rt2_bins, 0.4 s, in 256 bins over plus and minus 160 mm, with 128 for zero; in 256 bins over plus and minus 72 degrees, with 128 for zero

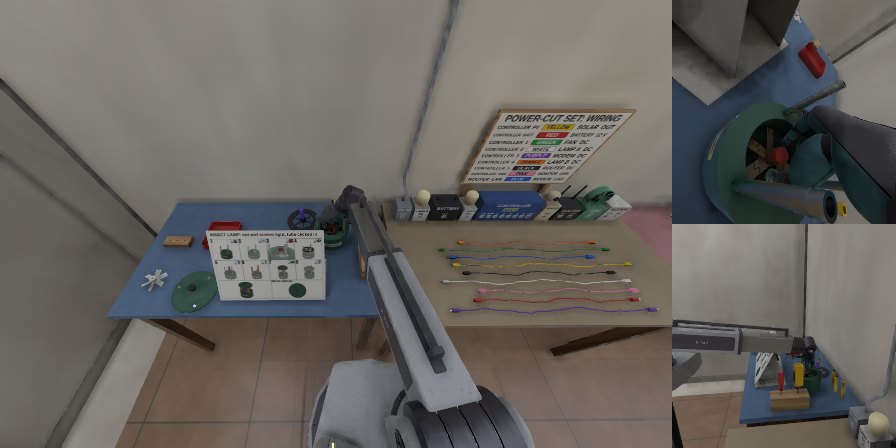R 661 391 86, 18 -7 -98, -24 96 -11, 20, tips 16 20 122, 15 75 123, 6 36 86, -9 31 78, -18 32 70. Base. Camera 29 192 893, 62 17 -77, 27 -96 0

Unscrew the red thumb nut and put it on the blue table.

0 128 128 129 128 127 49 201 127 127 128 128 128 128 128 128 128 128 128 128 128 128 128 128 128 128
